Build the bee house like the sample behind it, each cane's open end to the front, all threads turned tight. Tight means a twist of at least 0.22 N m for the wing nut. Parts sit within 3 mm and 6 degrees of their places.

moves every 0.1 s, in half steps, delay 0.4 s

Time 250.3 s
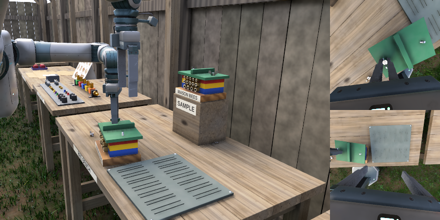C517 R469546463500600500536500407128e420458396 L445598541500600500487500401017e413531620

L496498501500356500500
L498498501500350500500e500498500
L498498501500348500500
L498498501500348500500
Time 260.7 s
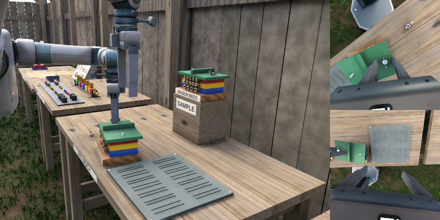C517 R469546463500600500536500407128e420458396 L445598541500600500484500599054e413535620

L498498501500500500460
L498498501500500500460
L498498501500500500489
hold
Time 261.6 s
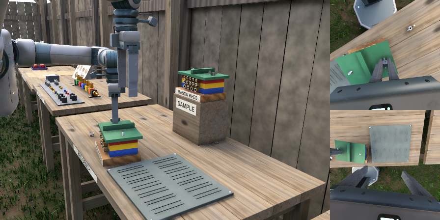C517 R469546463500600500536500407128e420458396 L445598541500600500482500598017e413535619

L498498501500650500500
L498498501500652500500
L498498501500652500500
L498498501500652500500
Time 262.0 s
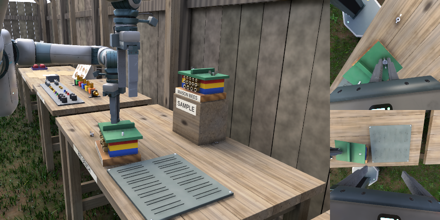C517 R469546463500600500536500407128e420458396 L445598541500600500541500591017e413534620

L498498501500652500500
L498498501500652500500e500488503
L498498501500652500500
L498498501500652500500
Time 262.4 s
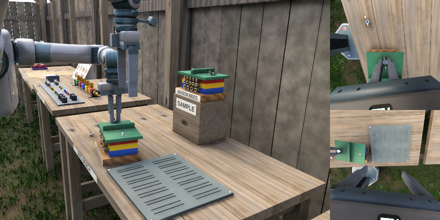C517 R469546463500600500536500407128e420458396 L445598541500600500595500530017e413533620

L498498501500652500500
L498498501500652500500
L498498501500652500500
L498498501500650500500
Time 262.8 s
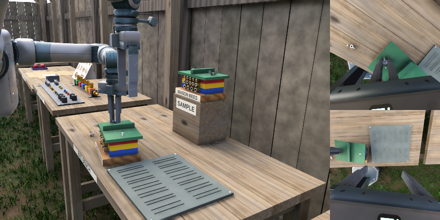C517 R469546463500600500536500407128e420458396 L445598541500600500586500449017e413531620

L498498501500616500500
L498498501500566500537
L498498501500492500500
L498498501500426500500
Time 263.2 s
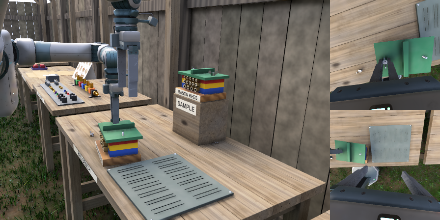C517 R469546463500600500536500407128e420458396 L445598541500600500519500402017e413531620

L496498501500380500500
L496498501500358500500
L496498501500350500500e500502500
L498498501500348500500
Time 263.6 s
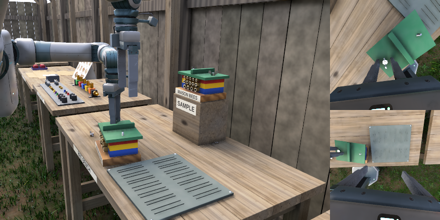C517 R469546463500600500536500407128e420458396 L445598541500600500488500401054e413531620

L498498501499348498500
L498498501499348498500
L497498500499348498500
L497498500500346500500
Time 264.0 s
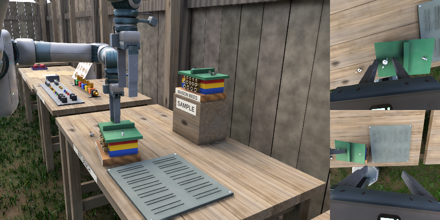C517 R469546463500600500536500407128e420458396 L445598541500600500560500420054e413531620

L497498500500346500500
L497500502500348500500
L497500502500348500500
L497498502500348500500
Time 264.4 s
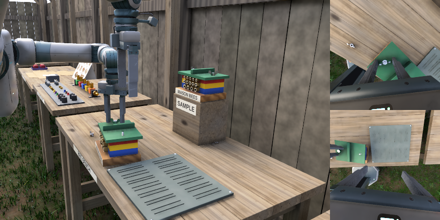C517 R469546463500600500536500407128e420458396 L445598541500600500600500492054e413532620

L497498500499358498500
L497498500499398498500
hold
hold
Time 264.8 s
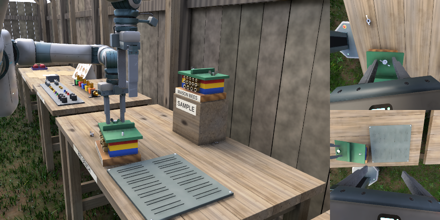C517 R469546463500600500536500407128e420458396 L445598541500600500572500569054e413534620

hold
hold
L498498501500500500460
L498498501500500500460
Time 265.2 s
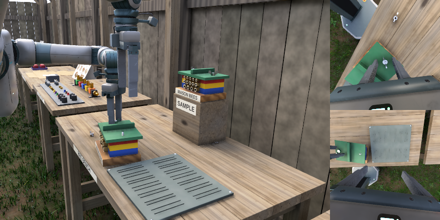C517 R469546463500600500536500407128e420458396 L445598541500600500526500597054e413535620

L498498501500500500468
hold
hold
L497498502500530500500
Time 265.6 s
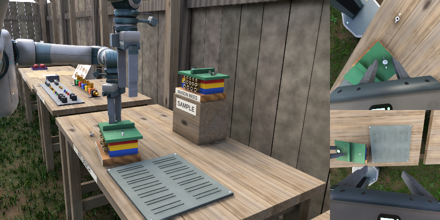C517 R469546463500600500536500407128e420458396 L445598541500600500525500597024e413535620

L497498502500576500500
L497498502500616500500e502484499
L497498502500640500500
L497498502500648500500
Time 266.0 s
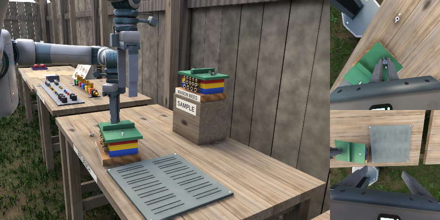C517 R469546463500600500536500407128e420458396 L445598541500600500527500596017e413535620

L497498502502652499500
L497498502502652499500
L498498501502652499500
L498498501502652499500
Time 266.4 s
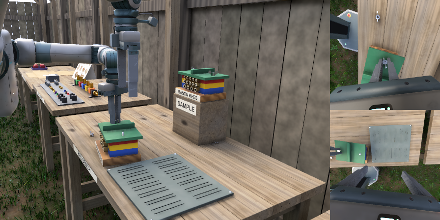C517 R469546462500600500536500407128e420458396 L445598541500600500582500557017e413532620

L498498501502652499500
L498498501500654500500
L498498501500654500500
L498498501500654500500
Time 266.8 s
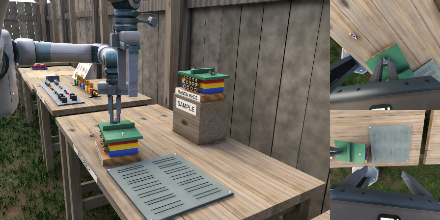C517 R469546462500600500536500407128e420458396 L445598541500600500597500477017e413532620

L498498501500652500500
L498498501502646499500
L498498501502610499500
L498498501502560499537
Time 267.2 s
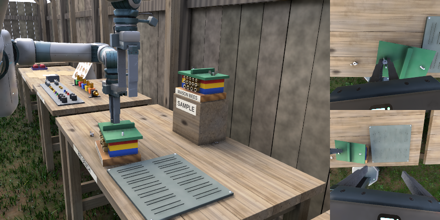C517 R469546463500600500536500407128e420458396 L445598541500600500547500412017e413531620

L498498501500486500500
L498498501500422500500
L497498502500380500500
L497498502500360500500e500500500
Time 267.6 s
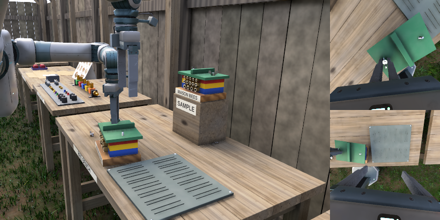C517 R469546463500600500536500407128e420458396 L445598541500600500483500401034e413531620

L497498500499354498500
L497498500499352498500
L497498500500352500500
L497498502500352500500
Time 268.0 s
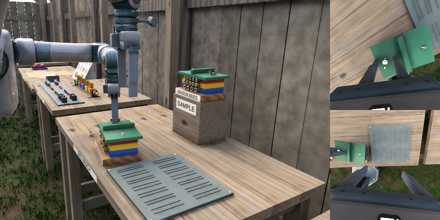C517 R469546463500600500536500407128e420458396 L445598541500600500533500406054e413531620

L498498501500352500500
L498498501499352498500
L497498500499350498500
L496498501500350500500
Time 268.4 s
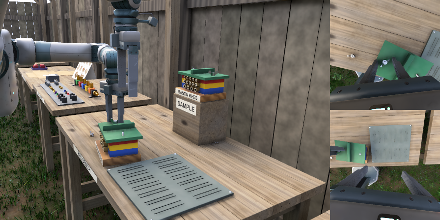C517 R469546463500600500536500407128e420458396 L445598541500600500592500460054e413531620

L496498501500352500500
L497498502500352500500
L498498501499352498500e500502500
L498498501499356498500
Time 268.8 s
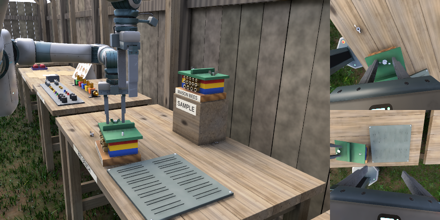C517 R469546463500600500536500407128e420458396 L445598541500600500591500541054e413533620

L498498501500392500500
hold
L497498500500474500500
hold
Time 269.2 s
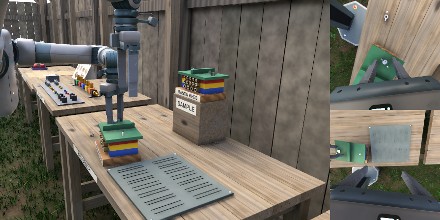C517 R469546463500600500536500407128e420458396 L445598541500600500533500594054e413534620

hold
hold
hold
L497498502500500500460
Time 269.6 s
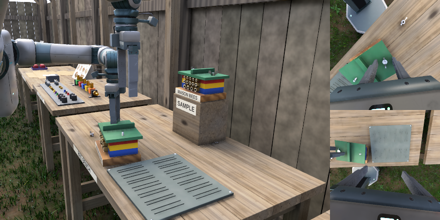C517 R469546463500600500536500407128e420458396 L445598541500600500506500600054e413534620

L497498502500500500460
L497498502500500500471
hold
hold
hold
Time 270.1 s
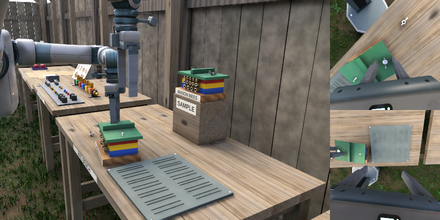C517 R469546463500600500536500407128e420458396 L445598541500600500506500600021e413534620

L498498501500522500500
L498498501500566500500
L498498501500610500500
L498498501500636500500
L498498501500638500500
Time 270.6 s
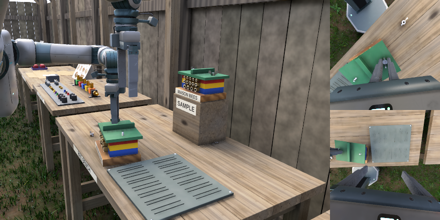C517 R469546462500600500536500407128e420458396 L445598541500600500506500600017e413534620

L497498502500614500500
L497498502500586500500
L497498502500564500500
L497498502500554500500
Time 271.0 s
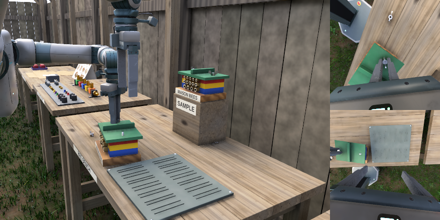C517 R469546463500600500536500407128e420458396 L445598541500600500559500581017e413533620

L498498501500552500500
L498498501500554500500
L498498501500578500500
L498498501500608500500
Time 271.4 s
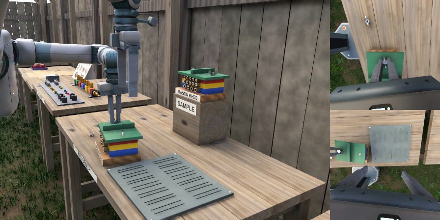C517 R469546462500600500536500407128e420458396 L445598541500600500590500543017e413533620

L498498501500634500500
L498498501500646500500
L498498501500628500500
L498498501500600500500
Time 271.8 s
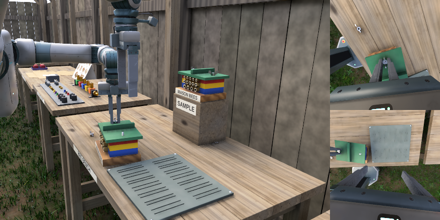C517 R469546463500600500536500407128e420458396 L445598541500600500600500509017e413532620

L498498501500572500500
L498498501502558499500
L498498501500492500500
hold
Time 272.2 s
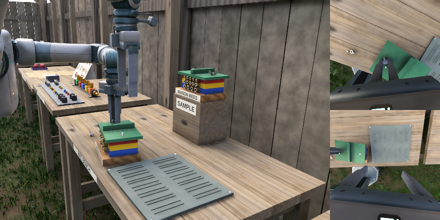C517 R469546463500600500536500407128e420458396 L445598541500600500580500440017e413532620

hold
hold
hold
L497498500500510500500
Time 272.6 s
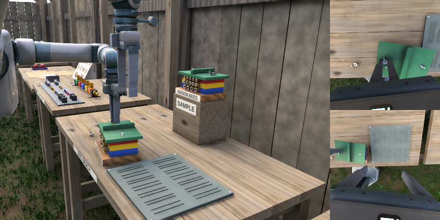C517 R469546463500600500536500407128e420458396 L445598541500600500566500425017e413532620

L497498500500522500500
L497498500500534500500
L497498500499538498500
L497498500499538498500
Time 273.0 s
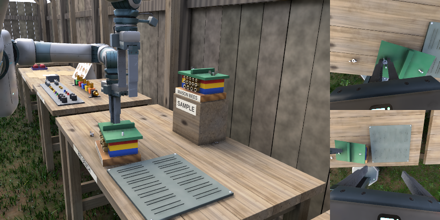C517 R469546463500600500536500407128e420458396 L445598541500600500572500430017e413532620

L498498501499538498500
L498498501500538500500
L498498501500538500500
L497498500500538500500
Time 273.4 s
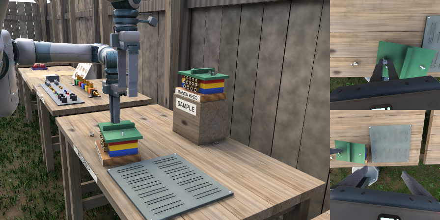C517 R469546463500600500536500407128e420458396 L445598541500600500559500419016e413532620

L497498500500538500500
L497498500500538500500
L497498500500538500500
L497498500499530498500
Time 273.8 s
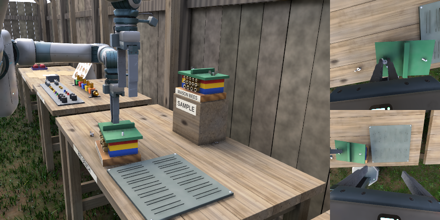C517 R469546463500600500536500407128e420458396 L445598541500600500541500409016e413532620

L497498500499524498500
L497498500499518498500
L497498500500516500500
L497498500500514500500
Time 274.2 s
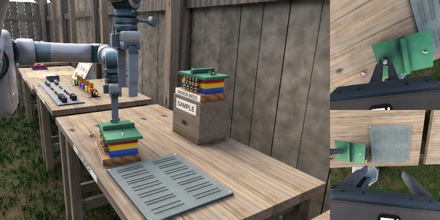C517 R469546463500600500536500407128e420458396 L445598541500600500522500402016e413531620

L497498500500514500500
L497498500500514500500
L497498500500514500500
L498498501500500500500
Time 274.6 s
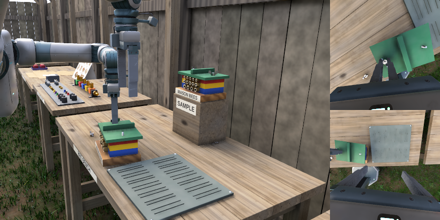C517 R469546463500600500536500407128e420458396 L445598541500600500512500401016e413531620

hold
hold
hold
hold
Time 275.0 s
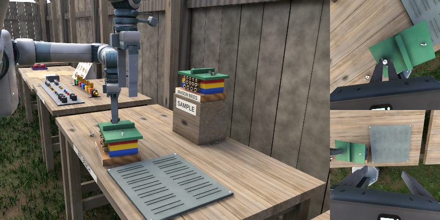C517 R469546463500600500536500407128e420458396 L445598541500600500506500400016e413531620

hold
hold
R499498498
R500496493500502500500
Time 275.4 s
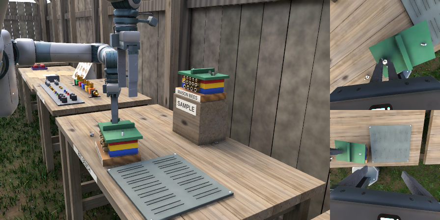C517 R469546463500600500536500407128e420458396 L445598541500600500508500400016e413531620

R501494484500504497500
R503492478500506497500
R502492470500506497500e487504483
R505490464500508497500e483504481
R507488457502510496500e476504475
R507488450502512496500
